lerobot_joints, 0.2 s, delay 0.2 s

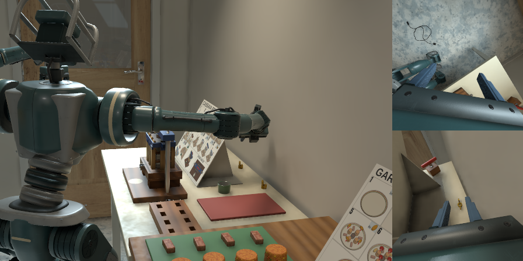R joints 79 76 -87 65 -45 40 -58, 589 -537 155, 76 30 -57, 38 -92 2, 36. L joints 120 52 -97 98 -69 104 -65, 440 262 306, 0 0 -100, 93 -37 0, 98. Torso joints 301. Base. Camera -1204 -772 658, 94 24 -26, 25 -97 3
{"right_j1.pos": 78.8, "right_j2.pos": 76.1, "right_j3.pos": -87.4, "right_j4.pos": 65.5, "right_j5.pos": -45.0, "right_j6.pos": 39.5, "right_j7.pos": -57.7, "right_grip.pos": 33, "left_j1.pos": 119.9, "left_j2.pos": 52.3, "left_j3.pos": -97.3, "left_j4.pos": 98.1, "left_j5.pos": -69.4, "left_j6.pos": 103.7, "left_j7.pos": -64.8, "left_grip.pos": 89, "t1.pos": 301.2, "forward.pos": 0.0, "left.pos": 0.0, "turn_left.pos": 0.0}

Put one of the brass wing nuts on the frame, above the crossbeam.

{"right_j1.pos": 71.0, "right_j2.pos": 70.4, "right_j3.pos": -85.6, "right_j4.pos": 59.8, "right_j5.pos": -38.8, "right_j6.pos": 35.4, "right_j7.pos": -65.3, "right_grip.pos": 33, "left_j1.pos": 119.9, "left_j2.pos": 52.3, "left_j3.pos": -97.3, "left_j4.pos": 98.1, "left_j5.pos": -69.4, "left_j6.pos": 103.7, "left_j7.pos": -64.8, "left_grip.pos": 89, "t1.pos": 301.2, "forward.pos": 0.1, "left.pos": 0.0, "turn_left.pos": 0.0}
